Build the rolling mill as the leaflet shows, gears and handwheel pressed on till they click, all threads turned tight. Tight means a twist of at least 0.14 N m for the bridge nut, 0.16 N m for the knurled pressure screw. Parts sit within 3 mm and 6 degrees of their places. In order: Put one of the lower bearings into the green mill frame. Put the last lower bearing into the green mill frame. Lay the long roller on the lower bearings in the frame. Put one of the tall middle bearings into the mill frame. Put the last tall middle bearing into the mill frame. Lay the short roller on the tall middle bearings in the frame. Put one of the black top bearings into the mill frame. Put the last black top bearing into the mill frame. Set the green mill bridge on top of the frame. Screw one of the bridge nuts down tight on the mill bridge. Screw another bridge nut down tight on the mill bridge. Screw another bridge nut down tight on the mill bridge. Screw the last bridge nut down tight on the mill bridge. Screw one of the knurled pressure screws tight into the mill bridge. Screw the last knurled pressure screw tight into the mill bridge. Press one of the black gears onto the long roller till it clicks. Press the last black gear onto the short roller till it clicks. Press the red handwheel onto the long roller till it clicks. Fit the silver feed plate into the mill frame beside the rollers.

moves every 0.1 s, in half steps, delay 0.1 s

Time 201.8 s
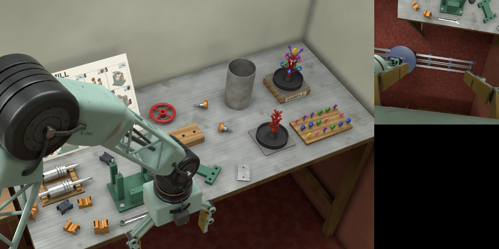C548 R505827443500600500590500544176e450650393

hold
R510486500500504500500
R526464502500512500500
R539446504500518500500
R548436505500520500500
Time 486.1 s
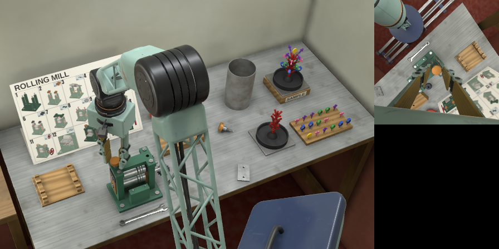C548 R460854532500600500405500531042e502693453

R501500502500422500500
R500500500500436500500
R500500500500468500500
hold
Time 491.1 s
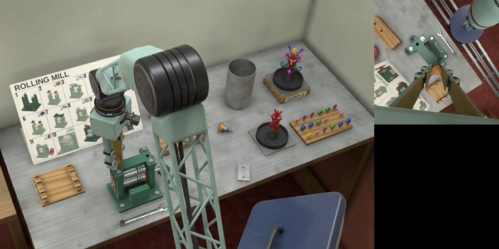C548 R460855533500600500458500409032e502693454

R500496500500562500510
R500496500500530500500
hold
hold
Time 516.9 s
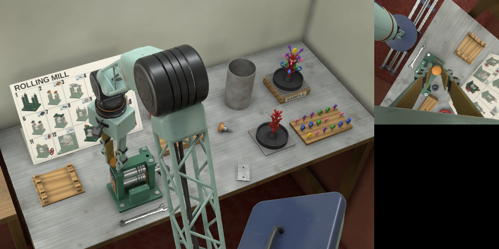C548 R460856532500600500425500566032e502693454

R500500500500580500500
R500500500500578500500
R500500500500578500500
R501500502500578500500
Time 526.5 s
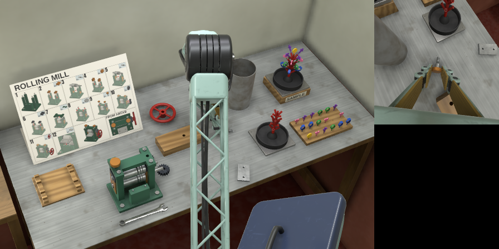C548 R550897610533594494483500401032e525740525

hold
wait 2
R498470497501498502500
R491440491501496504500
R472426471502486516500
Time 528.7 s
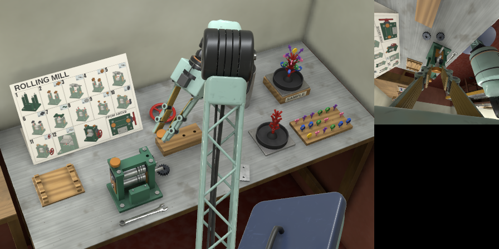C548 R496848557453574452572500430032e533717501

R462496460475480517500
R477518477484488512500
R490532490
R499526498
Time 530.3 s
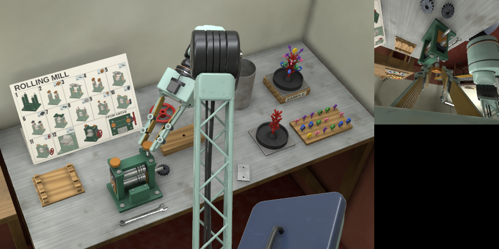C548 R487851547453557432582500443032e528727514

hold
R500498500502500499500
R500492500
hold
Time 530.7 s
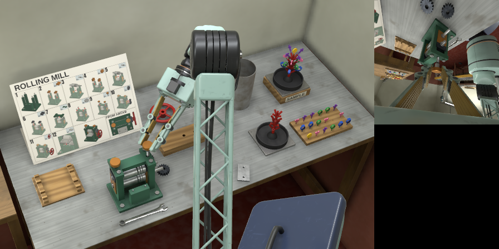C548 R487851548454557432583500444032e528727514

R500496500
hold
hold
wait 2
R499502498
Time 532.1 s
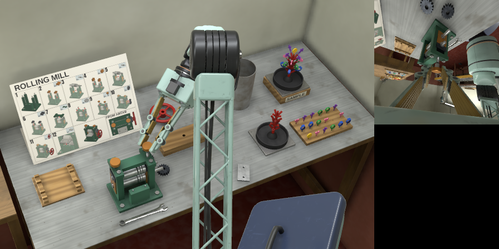C548 R487851547454557433583500444032e528727513

hold
R500510500
R500520500
R500520500
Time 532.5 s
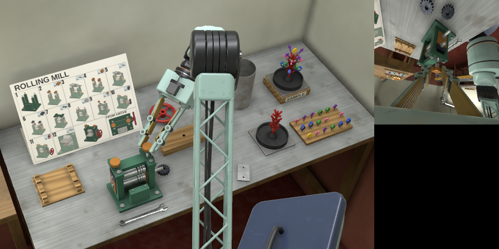C548 R486853547454558433583500444032e528727514

R500514500
R500510500
R500510500
hold
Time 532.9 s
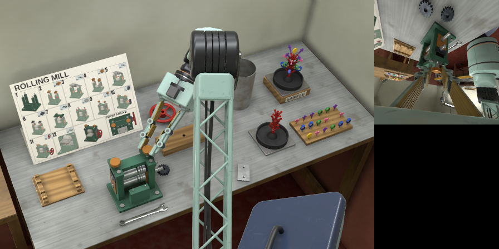C548 R486856547454557432583500444032e528729516

hold
R500500500502500499514
hold
R500498500
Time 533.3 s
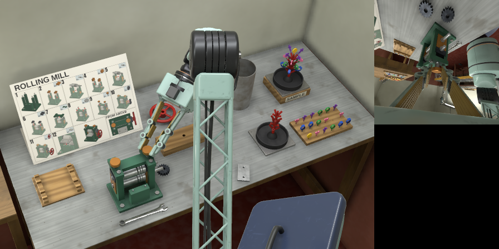C548 R486856547454558433583500444032e528729516

R502498499500498500500
R500492497505492497500
R499488498511484492500
R498488497519472489500
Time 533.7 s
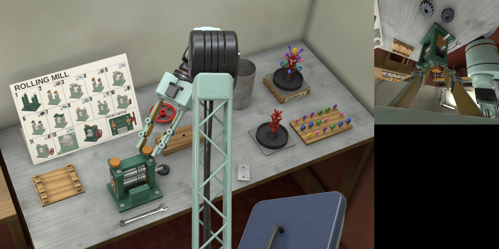C548 R487855547457560432585500447046e527728515

R498494497527462486500
R498496497532456487500
R499496496534454489500
R499498498536456492500
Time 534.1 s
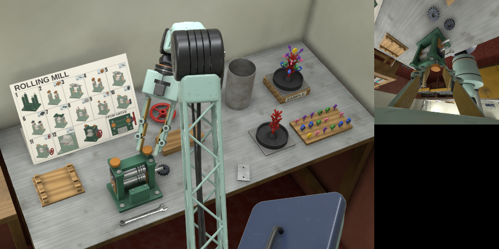C548 R486854546481576437596501473046e517721506

R498496497537456494500
R498494497537456496500
R496496498536456499500
R498496497537456504500
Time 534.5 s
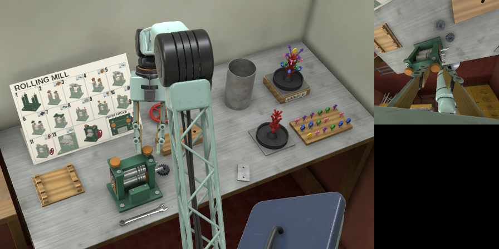C548 R486853546502590456600501506046e509711491

R498494497536456506500
R498494497536458509500
R496496498534458513500
R498494497529462514500
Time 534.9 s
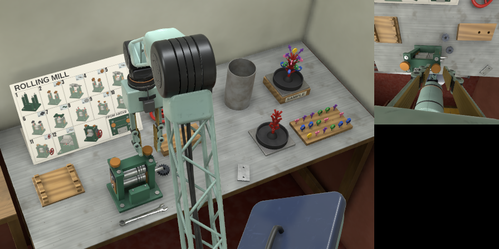C548 R485853545506598482592501538046e508700472

R499498498525468512500
R499504498517478510500
R499510498509488506478
R501510502504494502500
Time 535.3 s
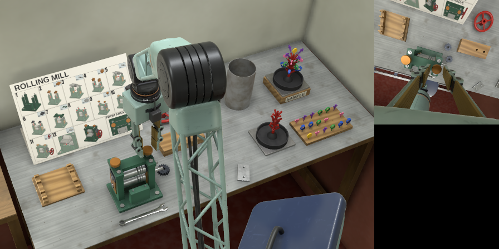C548 R485853545501600499582500557046e512693459

hold
hold
R500500500
hold
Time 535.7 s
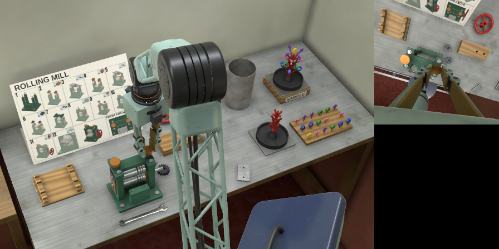C548 R485854545500600500581500559032e512693458

hold
hold
R500500500500536500500
R500500500500570500500
R500500500500580500500
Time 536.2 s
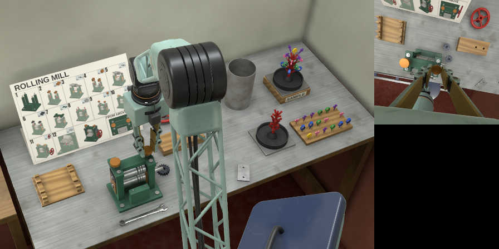C548 R485854544500600500590500543032e512693458

R500500500500580500500
R500500500500582500500
R500500500501582502500
R500500500501582502500
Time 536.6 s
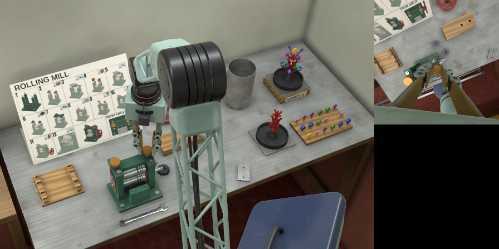C548 R485854544500600500598500482032e512693458

R500500500500582500500
R501500502498582501500
R501500502501582502500
R502500499500580500500
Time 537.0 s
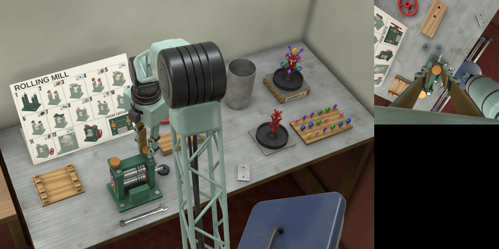C548 R485854545500600500569500428032e512693459

R502500499500580500500
R502500499500582500500
R502500499500582500500
R502500499500580500500
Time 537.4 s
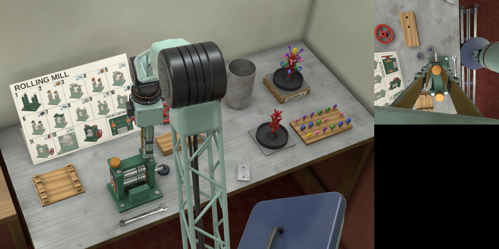C548 R485854545500600500514500401032e512693459

R502500499500582500500
R502500499500580500500
R502500499500580500500
R502500499500582500500
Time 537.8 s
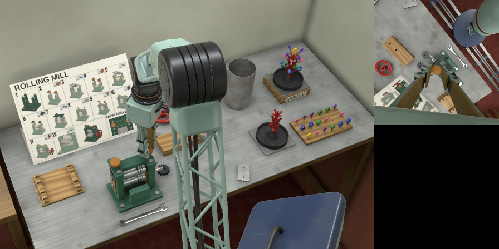C548 R485854545499600500453500411032e512693459

R502500499500582500500
R502498499499572498510
R502498499499540498500
hold
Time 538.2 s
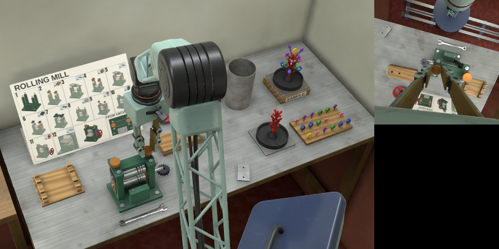C548 R485854545500600500414500450038e512693459

R499500498
R499502498500494500500
R500502500500480500500
R500502500500464500500
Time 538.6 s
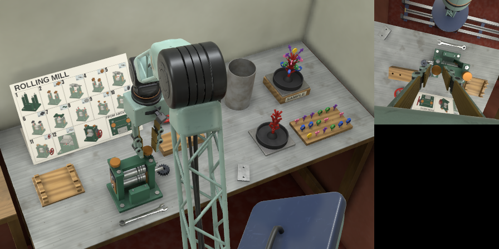C548 R485854544500600500415500448042e512693458

R500500500500442500500
R500500500500426500500
R500500500500422500500
R500500500500422500500
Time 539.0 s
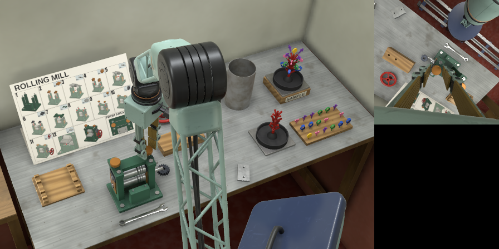C548 R485854544500600500447500415042e512693458

R500500500500422500500
R501500502500422500500
R500500500500422500500
R500500500500422500500
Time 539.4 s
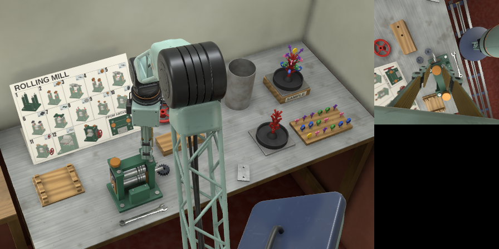C548 R485854545500600500505500400042e512693458

R498500501500422500500
R500500500500420500500
R500500500500420500500
R500500500500422500500
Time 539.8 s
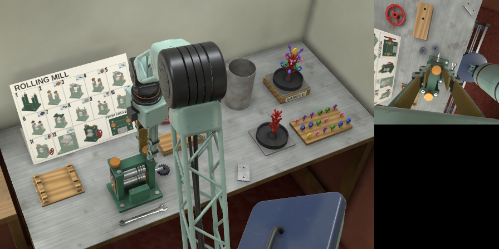C548 R485854544500600500561500421042e512693458

R500500500500422500500
R500500500500422500500
R500500500500422500500
R500500500500422500500
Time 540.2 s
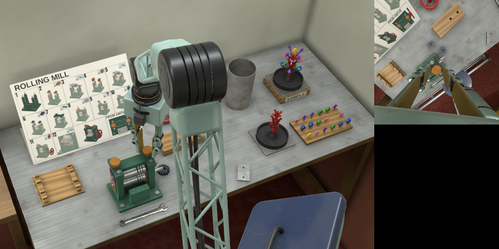C548 R485854545500600500595500469042e512693458

R500500500500422500500
R500500500500422500500
R500500500500422500500
R500500500500420500500
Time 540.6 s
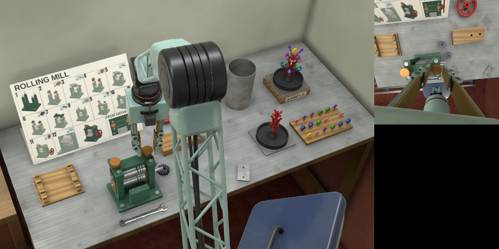C548 R485854544500600500596500529042e512693459

R500500500500420500500
R500500500500422500500
R500500500502422499500
R500500500502422499500
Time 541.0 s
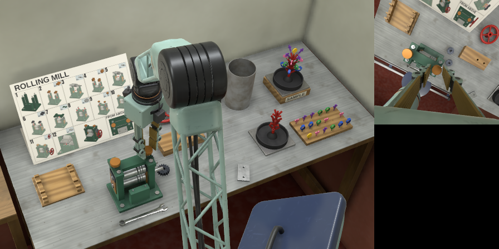C548 R485854545500600500562500578042e512693459

R500500500500422500500
R500500500500422500500
R500500500500420500500
R500498500500422500500
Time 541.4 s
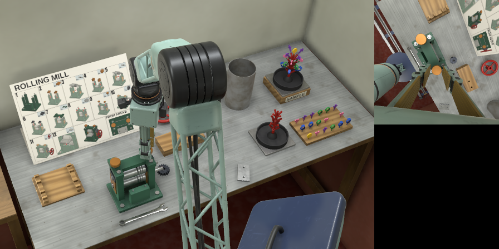C548 R485854544500600500507500600042e512693459

R501500502500422500500
R500500500500422500500
R500500500500422500500
R500500500500422500500
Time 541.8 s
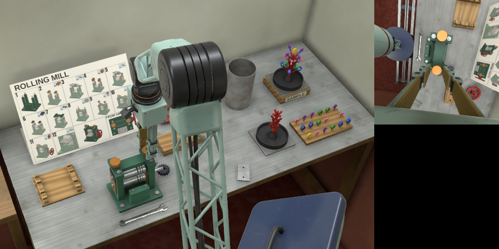C548 R485854545500600500449500586042e512693459

R500500500500420500500
R500500500500420500500
R500500500500422500500
R500500500500422500500
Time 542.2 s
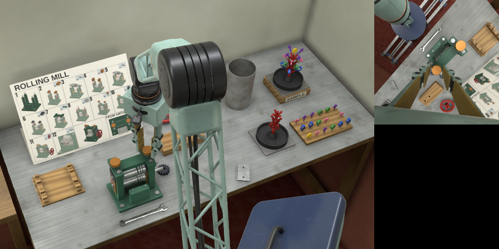C548 R485854545500600500409500541042e512693459

R500500500500422500500
R500500500500438500500
R500500500500470500500
R500500500500492500500
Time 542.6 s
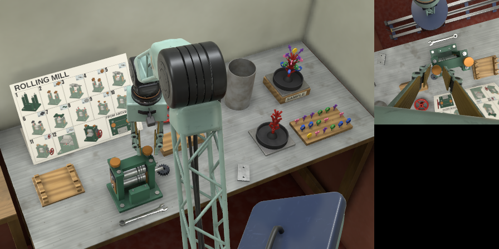C548 R485854545500600500400500492042e512693459

hold
R500500500500502500481
hold
hold
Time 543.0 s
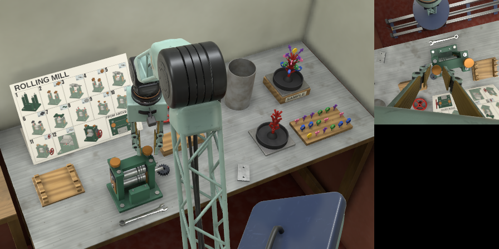C548 R485854545500600500400500491037e512693459

hold
hold
hold
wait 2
R502500499500534500500
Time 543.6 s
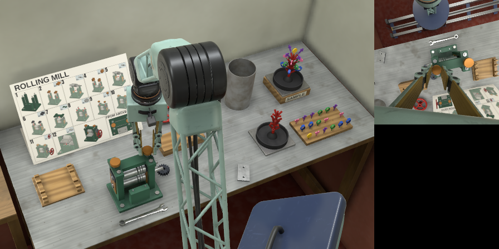C548 R485854545500600500400500491032e512693459

R502500499500568500500
R500500500500582500500
R499500498500582500500
R500500500500580500500
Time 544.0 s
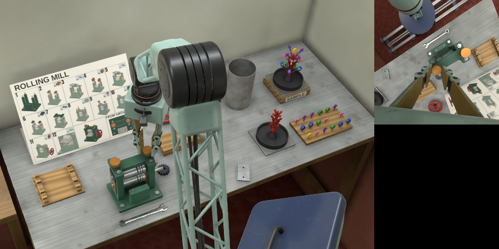C548 R485854545500600500405500532032e512693459

R500500500500582500500
R500500500500582500500
R500500500500582500500
R500500500500582500500
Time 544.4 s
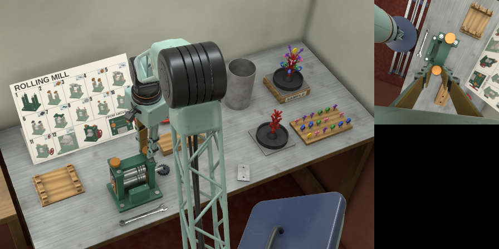C548 R485854545500600500442500581032e512693459

R500500500500580500500
R500500500500580500500
R500500500500582500500
R500500500500582500500
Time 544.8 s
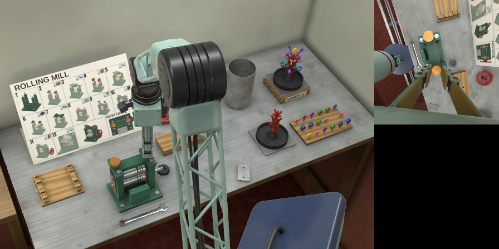C548 R485854545500600500500500600032e512693459

R500500500500580500500
R500500500500580500500
R500500500500582500500
R500500500500582500500
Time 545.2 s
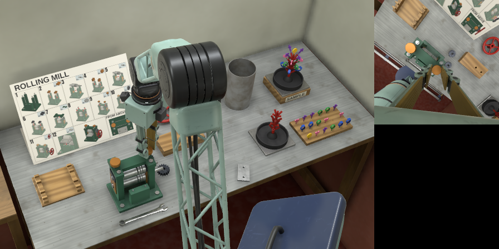C548 R485854545500600500558500581032e512693459

R500500500500580500500
R500500500500582500500
R500500500500582500500
R500500500500580500500
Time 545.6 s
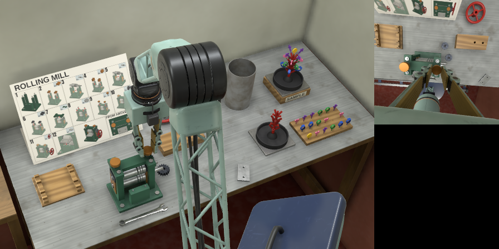C548 R485854545500600500595500531032e512693459

R500498500500582500500
R500498500500582500500
R500498500500580500500
R500498500500582500500
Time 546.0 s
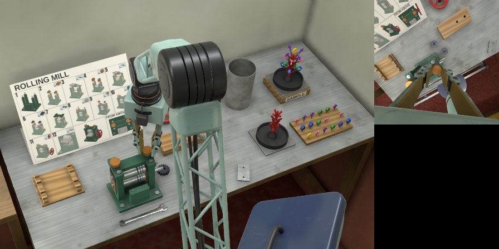C548 R485854545500600500595500470032e512693459

R500498500500582500500
R500498500500580500500
R500498500500580500500
R500498500500582500500
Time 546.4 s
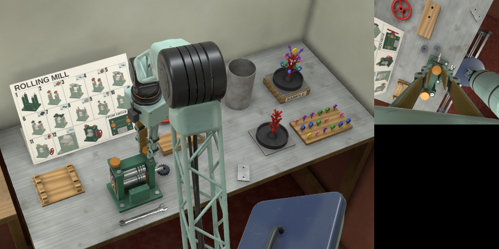C548 R485854545500600500560500420032e512693459

R500498500500582500500
R502498499500582500500
R502498499500582500500
R502498499500580500500
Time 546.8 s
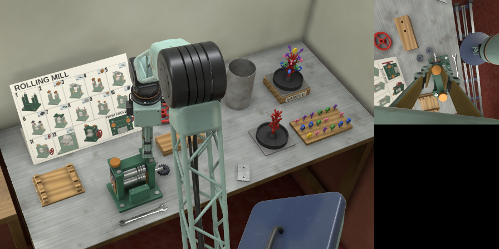C548 R485854545500600500501500400032e512693459

R500498500500580500500
R500498500500582500500
R502498499500582500500
R502498499500582500500
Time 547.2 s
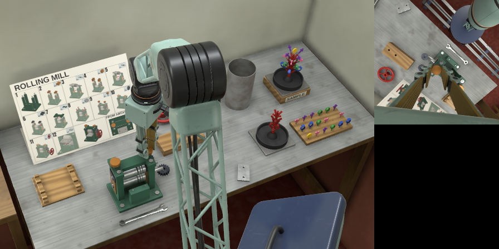C548 R485854545500600500443500418032e512693459

R502498499500562500510
R502498499500530500500
hold
hold
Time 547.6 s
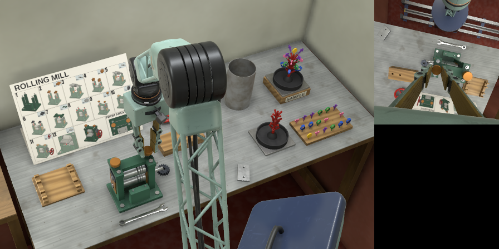C548 R485854545500600500413500451037e512693459

R498500501500490500500
R500502500500476500500
R499502498500456500500
R500502500500436500500
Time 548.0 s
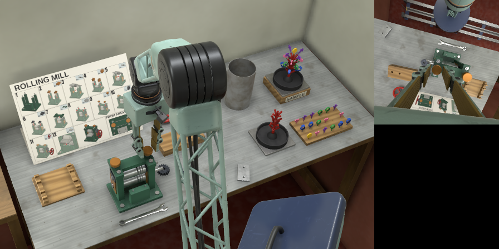C548 R485854545500600500417500444042e512693459

R500500500500424500500
R500500500500422500500
R500500500500422500500
R500500500500422500500
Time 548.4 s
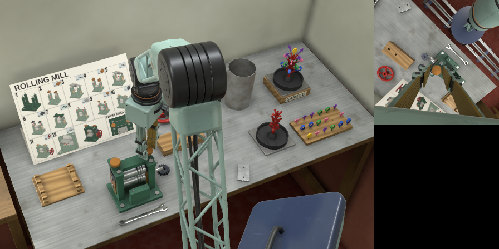C548 R485854544500600500458500409042e512693459

R500500500500420500500
R500500500500420500500
R500500500500422500500
R500500500500422500500
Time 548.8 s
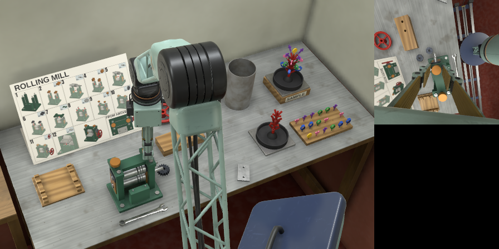C548 R485854545500600500517500402042e512693459

R500500500500422500500
R500500500500422500500
R500500500500422500500
R500500500500422500500
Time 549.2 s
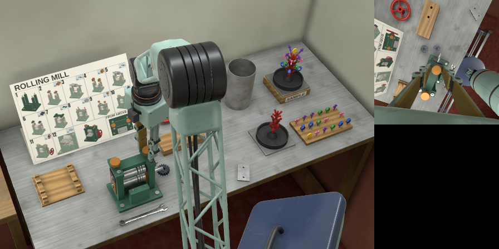C548 R485855544500600500570500429042e512693459

R500500500500422500500
R500500500500422500500
R500500500500420500500
R500500500500420500500
